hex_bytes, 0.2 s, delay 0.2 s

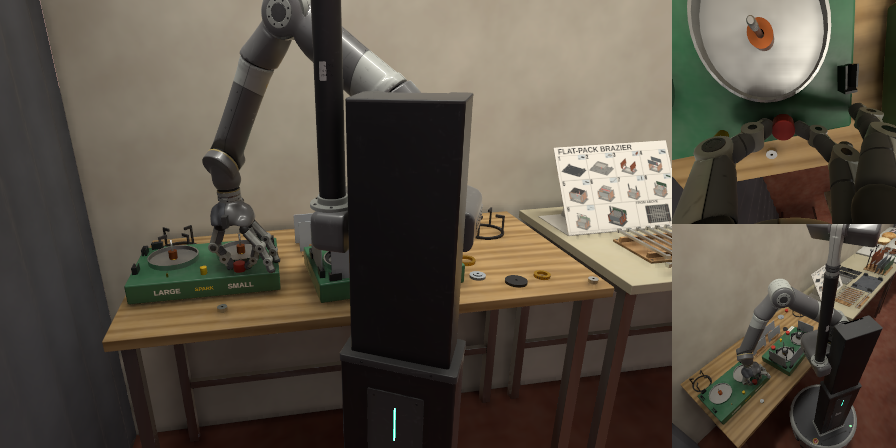R -277 568 1217, 4 100 0, 99 -4 -11, 25, tips 0 -26 175, 30 93 176, 0 22 178, -30 93 176. Base. Camera 656, -1 36 93, 100 3 0

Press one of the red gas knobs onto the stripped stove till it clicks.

8027FC844800800800F1380085C7CE80080D80180078B7A3800800800800800800
